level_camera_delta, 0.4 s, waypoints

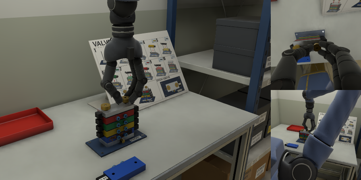R -33 286 695, 0 100 0, 87 0 50, 13, tips 0 -18 176, 15 18 177, -15 17 178. Base. Camera 427, 0 36 93, 100 0 0

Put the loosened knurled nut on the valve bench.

R502499500500407501487t500521490i500484494m500484494 B500500500
